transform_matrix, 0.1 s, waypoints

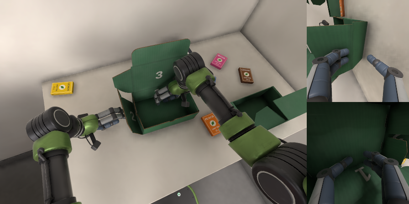R 545 -82 29, 9 50 -86, -8 87 49, 25, tips 0 -21 145, 12 21 147, -12 21 146. L 493 109 67, 22 -86 -46, 0 47 -88, 43, tips 0 31 146, 12 -29 146, -12 -30 146. Base. Camera 245 84 636, 44 -19 -88, -28 -96 6
right matrix: -0.993 -0.078 0.087 0.545 -0.024 0.866 0.500 -0.082 -0.114 0.494 -0.862 0.029; gripper: 0.025; thumb: 0.000 -0.021 0.145; index: 0.012 0.021 0.147; middle: -0.012 0.021 0.146
left matrix: -0.975 -0.004 0.221 0.493 -0.197 0.472 -0.860 0.109 -0.101 -0.882 -0.461 0.067; gripper: 0.043; thumb: 0.000 0.031 0.146; index: 0.012 -0.029 0.146; middle: -0.012 -0.030 0.146
base: 0.000 0.000 0.000

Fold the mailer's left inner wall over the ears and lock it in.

right matrix: -0.995 -0.070 0.073 0.540 -0.022 0.855 0.518 -0.082 -0.099 0.513 -0.852 0.016; gripper: 0.052; thumb: 0.000 -0.048 0.149; index: 0.012 0.020 0.146; middle: -0.012 0.021 0.147
left matrix: -0.968 0.062 0.243 0.494 -0.197 0.410 -0.891 0.076 -0.155 -0.910 -0.384 0.077; gripper: 0.045; thumb: 0.000 0.031 0.145; index: 0.012 -0.030 0.147; middle: -0.012 -0.029 0.146
